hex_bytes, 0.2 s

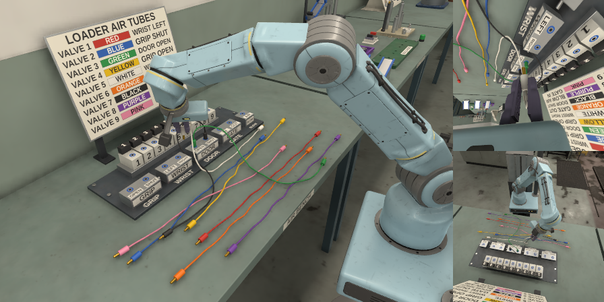R -136 448 760, 0 91 42, -100 1 -3, 12. Base. Camera 1472, -2 57 82, 100 3 0

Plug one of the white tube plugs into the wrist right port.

7868809717B766D772FFF800800800
